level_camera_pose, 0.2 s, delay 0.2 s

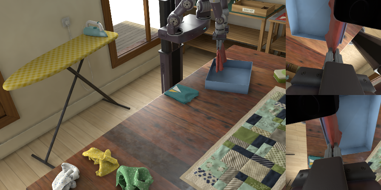R 495 961 1973, 1 100 -1, 93 -1 -37, 7. L 543 961 2095, 0 100 -1, -93 1 37, 8. Base. Camera 1214, -5 56 83, 100 9 0
R624740743501600499593499463007 L636740774500600499407501537008 B500500500

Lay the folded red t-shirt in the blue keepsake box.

R624743743501600499593499463005 L636743774500600499407501537008
